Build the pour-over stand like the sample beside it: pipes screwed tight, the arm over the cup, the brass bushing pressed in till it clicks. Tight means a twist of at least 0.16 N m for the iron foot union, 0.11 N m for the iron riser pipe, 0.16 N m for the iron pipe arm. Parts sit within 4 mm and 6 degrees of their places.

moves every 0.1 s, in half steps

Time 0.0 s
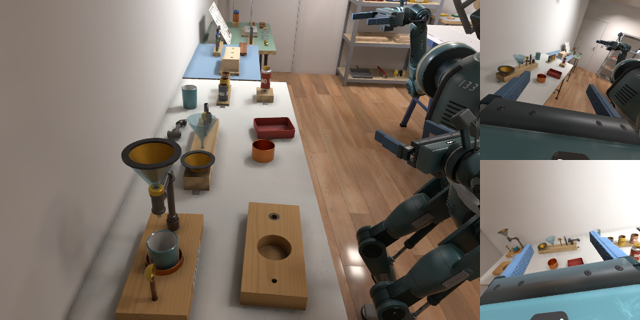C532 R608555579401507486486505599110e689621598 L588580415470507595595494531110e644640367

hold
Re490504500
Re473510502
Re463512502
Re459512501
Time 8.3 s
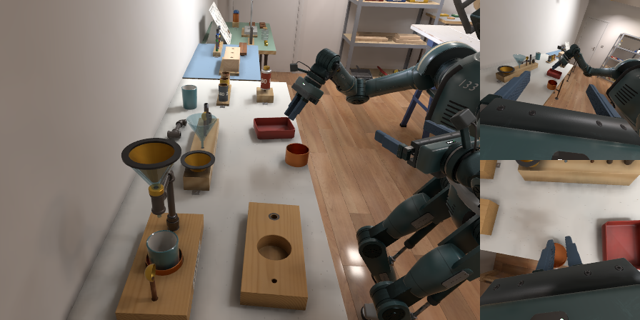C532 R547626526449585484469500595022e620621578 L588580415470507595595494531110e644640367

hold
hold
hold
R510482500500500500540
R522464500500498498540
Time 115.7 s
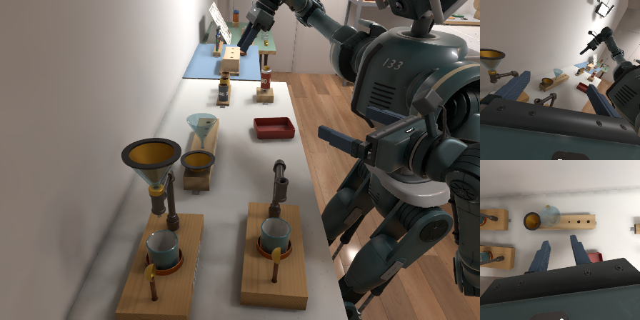C532 R506572538451587493485500599040e567554598 L548565393446507584584494555110e617625360

B495488451
B497492466
B498496484
hold
hold
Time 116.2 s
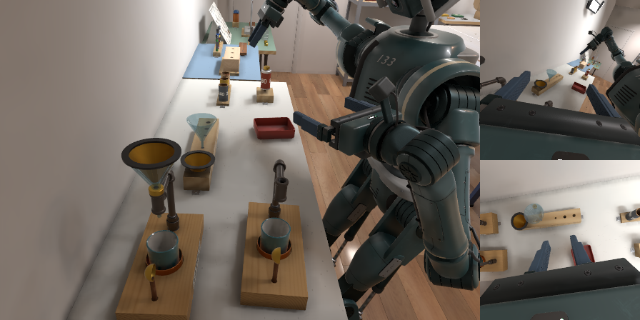C532 R513572551450587497494500600040e582554607 L542565403453507588588494547110e605625366

hold
hold
hold
hold
L485494528489500504460
L470490558480498509460
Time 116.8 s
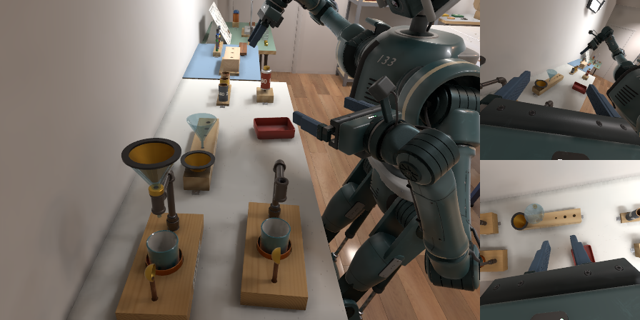C532 R513572550450587497494500600040e582554607 L541565405453509588588496548110e605624364

L458490582471498513460
L452494591469498515460
L449498597467500515460
L449502597467500515460e429430474
L449504597467502515460e410434491
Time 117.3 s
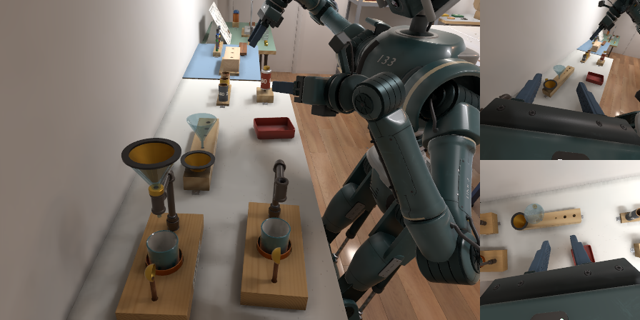C532 R513572550450587497494500600040e582554607 L529564429450528582587521545064e591609356

L449504599467502515460e392440514
L449504597467504513500e382446537
L449504597465506512500e381452557
L449508599465506512500
L449514599465506512500
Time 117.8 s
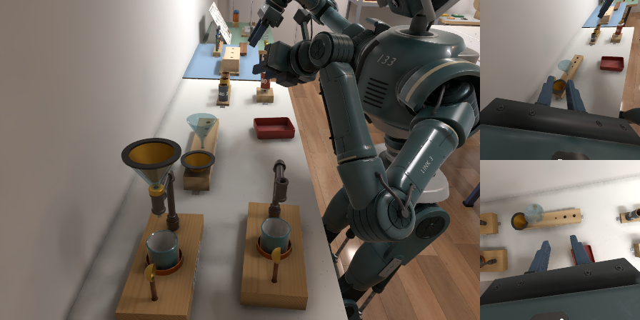C532 R513572550450587497494500600040e582554607 L517565452450544574585542532025e561594366

L452524595463508512500
L455532590464510510500
L455542586464512510500
L456552582464512510500
L461564579464514508500
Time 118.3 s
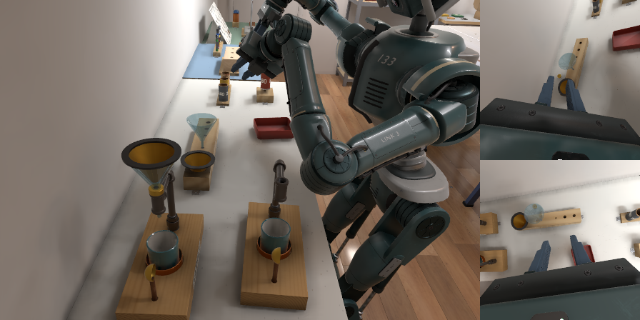C532 R513572550450587497494500600040e582554607 L504574477451562562582557508024e543585387

L463572575464514506500
L464580567464514506500
L467586561466516507500
L470592560467516505500
L470596558467518503500
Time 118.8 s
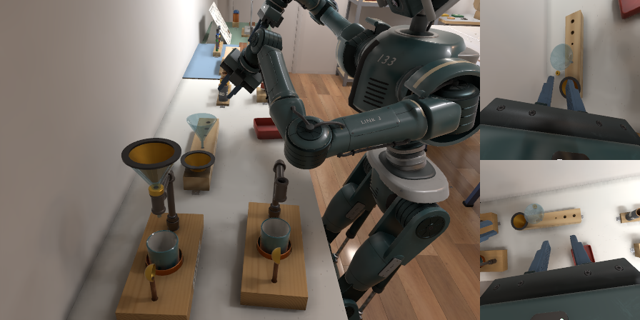C532 R513572550450587497494500600040e582554607 L494597496455577544576559475024e537583405

L470594556467518501500
L473590552469516501500
L479574543475514502500e499508567
L485554532482512501500e501508555
L493530517
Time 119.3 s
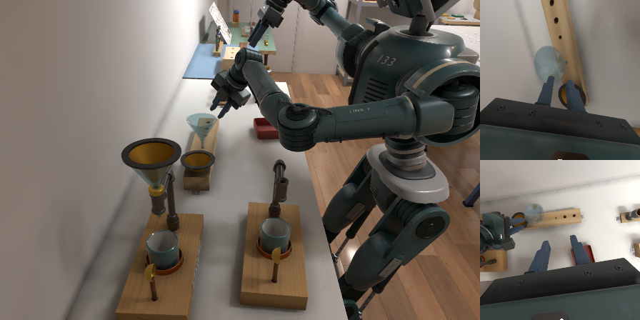C532 R513572551450587497494500600040e582554607 L488617508459586531571552452024e536584423

L499510506496502499500
hold
hold
hold
hold
hold
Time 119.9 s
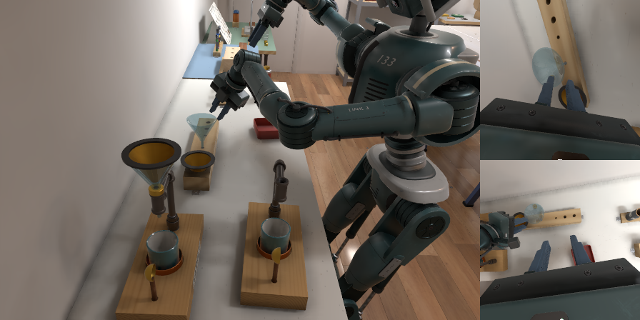C532 R513572550450587497494500600040e582554607 L488619509460587529570550449024e536584424

L493524503
L487546506502500500500
L482554509
L482546511
L486534510
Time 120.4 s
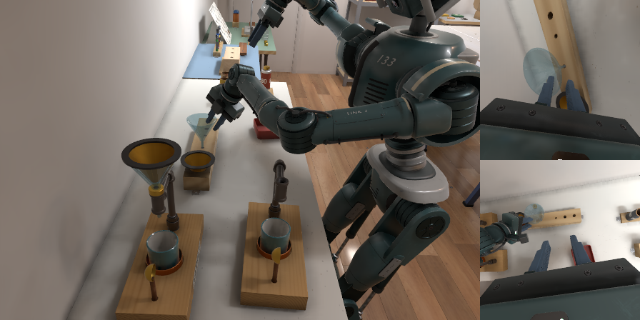C532 R513572550450587497494500600040e582554607 L484630512460587530570550450024e537588427

L488524508500500500495
L493514505
L498506502
L500502500500500500495
hold
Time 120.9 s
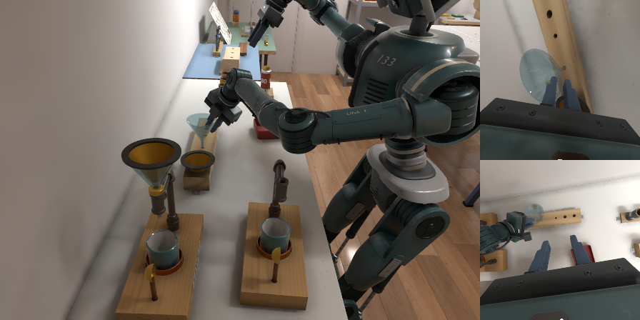C532 R513572550450587497494500600040e582554607 L483633512460587530570550449014e538589429

L500500500500500500495
hold
L500500500500500500497
hold
hold
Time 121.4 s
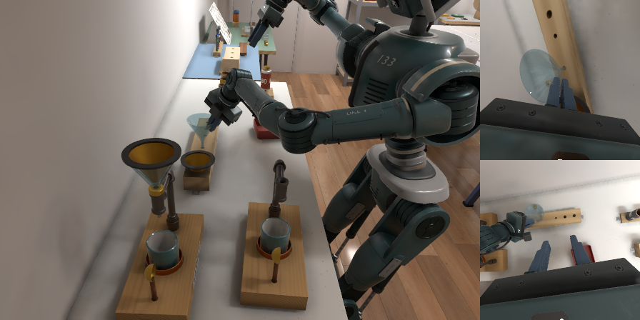C532 R513572550450587497494500600040e582554607 L483633512460587530570550449005e538589429

L500476500500500500497
L500452500
L500438500
R498504498500500500510 L500438498500500500504
R482524489500494500500 L504442487
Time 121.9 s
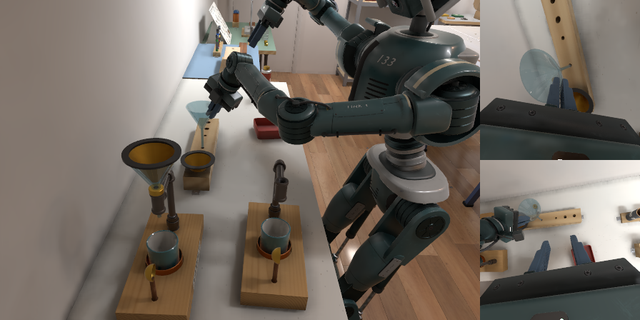C532 R512573550450587497493500600045e582554607 L483620512460587530570550449004e536583428

R465548476500488500500 L508446467
R451568465498484500500 L511452435e497496435
R444578460498484500500 L515458409e501500411
R440584460500482500500 L517462395e507500398
R440584460500480500500 L518466393500500500500
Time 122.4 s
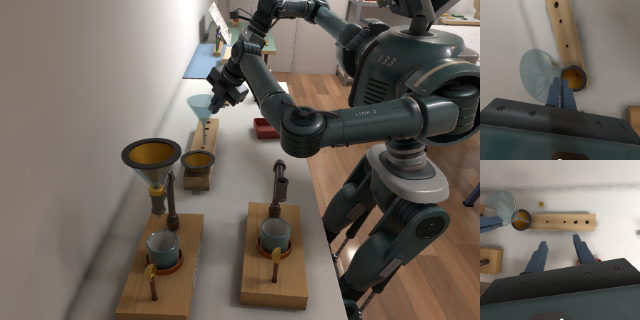C532 R499590542452587490480500598050e574553604 L486609494459586530570550450004e536581410

R442584460498480502500 L520472392
R442582460498482502500 L520474392
R440582460498482502500e442498468 L520476392
R438582459498482502500e441498464 L518478392
R440582460497482504500 L518480392
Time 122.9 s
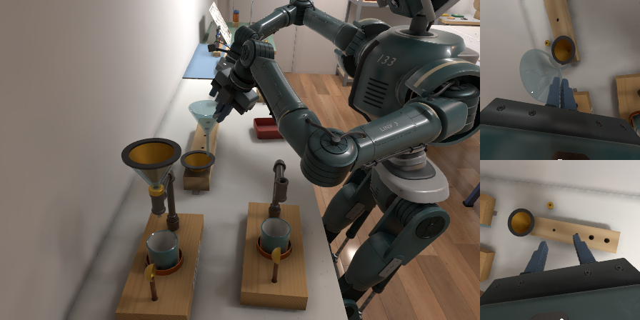C532 R481615530454586480462501592050e559553596 L492601462459586530570550449004e543580385

R440582460497482504500 L520482390
R440584460497482504500 L521482388
R440584458497482504500 L520484390
R440584460499482504500 L520486390
R440584460499482504500 L520488390
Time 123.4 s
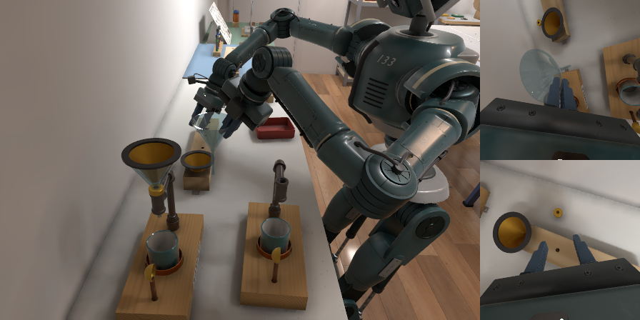C532 R466638520456585472447501585050e543562583 L497597432460586530570550449004e560579363

R442582458497482506500e451550439 L518490390
R446582461497482506500 L520490390
R457568468497486504500 L520492390
R469550477497490504500 L520490390
R498502502500500500500 L497500520
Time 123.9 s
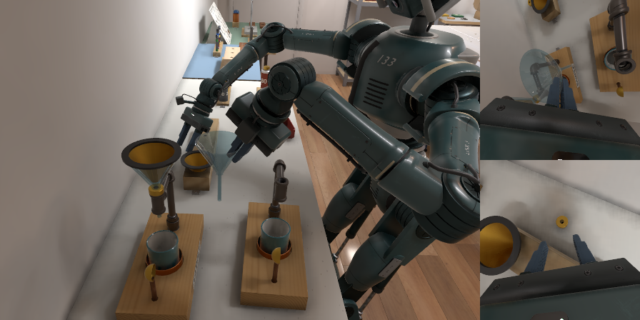C532 R457651514457584466438500579050e535572572 L502594405460586530570550449004e580577349

hold
R495504503
hold
hold
R480502497502498500500
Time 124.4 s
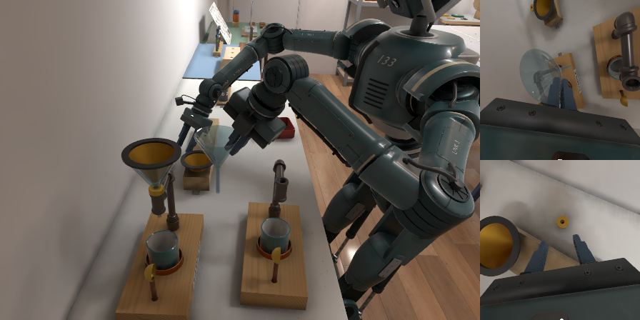C532 R457651513458584466438501578050e534572572 L501595413460587530570550449004e574578352

R461506493504494499500
R456518485507486497500
R461528479509482497500
R467536478507482497500
R473536481505486497500
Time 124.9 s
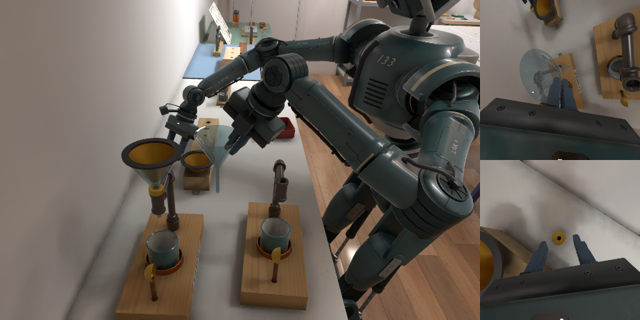C532 R447657510464587466429499570050e529582559 L500595414460587530570550449004e574578352

R482532487
R489524490502498500460 L500500500
R495512495502500502460
R496506497500500502460
R498502502500500500464
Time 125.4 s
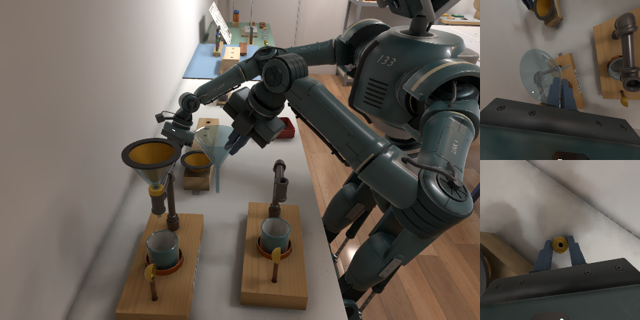C532 R444662507466588466427498568029e528587551 L500595414460587530570550449004e574578352

hold
hold
R502474498 L513494472
R507444493500498500500 L526490441
R517418481502494500500 L540486417
